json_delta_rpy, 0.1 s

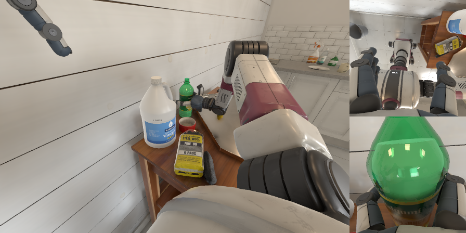R 564 -686 108, 99 5 -9, 5 -100 1, 81, tips 0 -52 145, 23 47 147, 0 47 147, -23 47 147. L 384 -67 445, 0 0 -100, 0 -100 0, 126, tips 0 76 145, 23 -74 147, 0 -74 147, -23 -74 147. Camera 133 -70 465, 52 -66 -54, -79 -61 0

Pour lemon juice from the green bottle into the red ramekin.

{"right": {"position": {"x": -0.1, "y": -0.1, "z": 0.0}, "grip": 0.57, "index": {"index_x": 0.0, "index_y": -1.5, "index_z": 0.0}, "middle": {"middle_x": 0.0, "middle_y": -1.5, "middle_z": 0.0}, "ring": {"ring_x": 0.0, "ring_y": -1.5, "ring_z": 0.0}}}
